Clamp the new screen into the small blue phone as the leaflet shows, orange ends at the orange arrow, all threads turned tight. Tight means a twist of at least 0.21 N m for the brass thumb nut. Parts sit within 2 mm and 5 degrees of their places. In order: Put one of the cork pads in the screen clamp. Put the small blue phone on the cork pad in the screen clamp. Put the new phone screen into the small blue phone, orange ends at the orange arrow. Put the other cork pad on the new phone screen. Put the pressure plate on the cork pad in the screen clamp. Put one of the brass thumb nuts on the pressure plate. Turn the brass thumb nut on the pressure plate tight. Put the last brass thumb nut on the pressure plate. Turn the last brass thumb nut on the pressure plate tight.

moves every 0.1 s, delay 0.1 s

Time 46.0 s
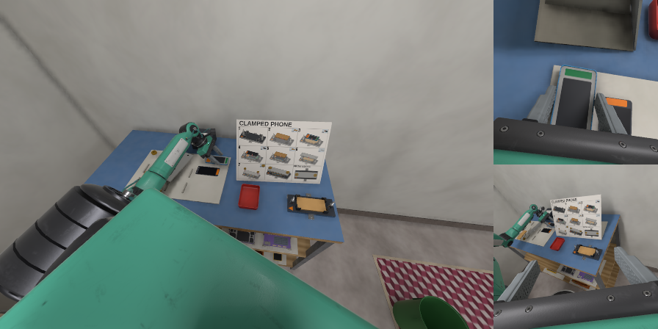C550 R630547251455545577589518542110e638597157 L467665396557582492485500401057e407630313 E530550

L507473462e487506478
L509477445e483508466
L511482429e481511454
L512486421e482511447
L514489420e486510447
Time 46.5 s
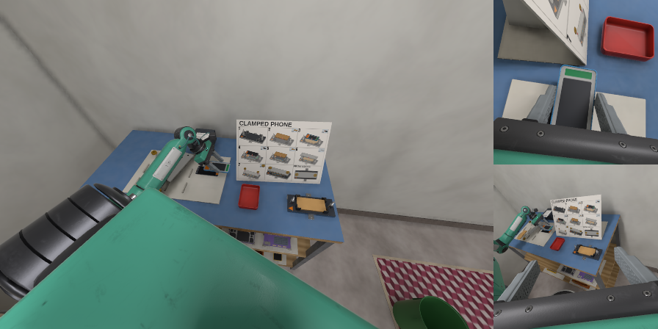C550 R630547251455545577589518542110e638597158 L471653370557582492485501401057e399633299 E530550

L516489426e491508452
L524490438499500500500e499508465
L533492452e508510480
L544494471500500499500e521513501
L552496487500500499500e532516516
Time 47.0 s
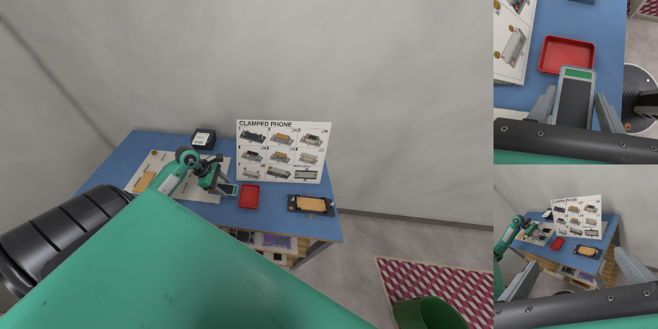C550 R630547251455545577589518542110e639597158 L485648338556582492485500401057e396638278 E530550

L558497500e542517528
L561499506e549516530
L561500504e552515526
L561500499e552512520
L560500495e551510515
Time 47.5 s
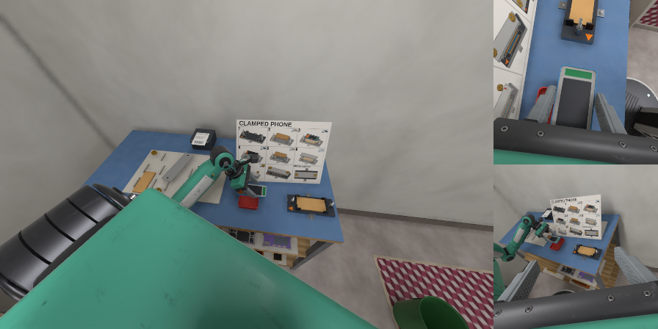C550 R630547251455545577589518542110e638597158 L515648337557582492485500401057e418646290 E530550

L560501493e551508512
L560501492e551506510
L560501493e551503508
L559501493e550500506
L557502493e548498505
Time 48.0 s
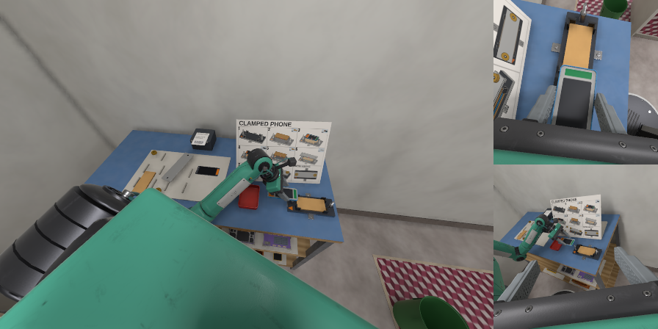C550 R630547251455545577589518542110e638597158 L550650334557582492486500401057e450649297 E530550

L552503493e543497503
L546504494e538496501
L539507495e531496499
L532511496e524497498
L521515497
